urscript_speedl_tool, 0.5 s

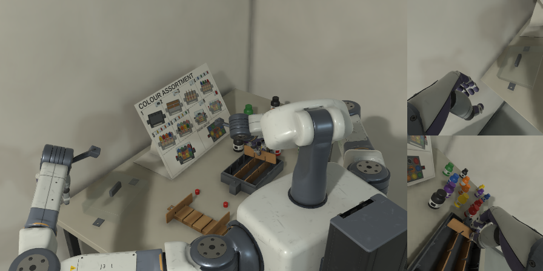R 184 968 1368, 17 98 9, 59 -18 79, 0, tips 15 40 124, 25 52 125, 7 52 125, -10 40 61, -21 39 55. L -414 862 1013, 0 100 0, 54 0 -84, 30, tips 15 -24 124, 21 -69 126, 4 -69 125, -12 -70 122, -28 -72 109. Base. Camera 1833, -1 55 84, 100 2 0

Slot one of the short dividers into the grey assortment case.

speedl(in_tool([0.006, -0.003, 0.016, 0.00, 0.05, 0.01]), a=5) # right
rq_move(255) # right
set_thumb([0.000, 0.000, 0.000]) # right
set_index([0.000, 0.000, 0.000]) # right
set_middle([0.000, 0.000, 0.000]) # right
set_ring([0.000, 0.000, 0.000]) # right
set_little([0.000, 0.000, 0.000]) # right
speedl(in_tool([0.000, 0.000, 0.000, 0.00, 0.00, 0.00]), a=5) # left
rq_move(174) # left
set_thumb([0.000, 0.000, 0.000]) # left
set_index([0.000, 0.000, 0.000]) # left
set_middle([0.000, 0.000, 0.000]) # left
set_ring([0.000, 0.000, 0.000]) # left
set_little([0.000, 0.000, 0.000]) # left
set_base([0.000, 0.000, 0.000])
